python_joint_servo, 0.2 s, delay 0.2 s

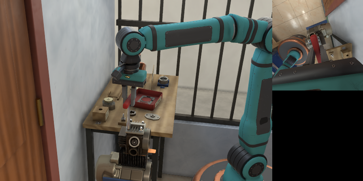R joints -17 -2 96 0 86 123, 610 172 216, 0 0 -100, 96 -27 0, 18. Base. Camera 590 1138 712, 0 -91 -42, -100 -1 3
arm.servo_j([-0.303, -0.039, 1.680, 0.001, 1.496, 2.147])
arm.gripper.move(0.018)
base.move(0.000, 0.000, 0.000)

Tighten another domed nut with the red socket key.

arm.servo_j([-0.307, -0.045, 1.654, 0.000, 1.531, 1.600])
arm.gripper.move(0.000)
